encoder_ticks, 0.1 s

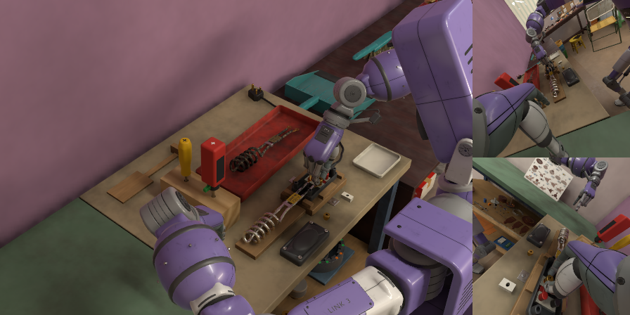R joints 138 48 -119 108 126 -44 -51, 456 -93 903, 0 -1 -100, -2 100 -1, 2, tips 14 36 123, 16 61 125, 7 45 63, -10 43 56. L joints 117 82 -77 102 122 -78 -58, 434 324 984, 1 0 -100, -23 97 0, 66, tips 15 8 124, 16 -102 125, 6 -43 74, -10 -40 66. Torso joints 370. Base. Camera -154 909 1926, 51 -57 -64, -74 -68 2
3620,2595,692,3281,3481,1547,1466,2,14,36,123,16,61,125,7,45,63,-10,43,56,3375,2985,1170,3209,3441,1160,1385,66,15,8,124,16,-102,125,6,-43,74,-10,-40,66,370,0,0,2048

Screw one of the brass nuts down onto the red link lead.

3716,2599,572,3374,3329,1712,1781,0,14,44,120,17,52,122,7,45,63,-10,43,56,3374,2983,1169,3208,3439,1161,1384,66,15,8,124,16,-102,125,6,-44,74,-10,-40,66,371,0,0,2048
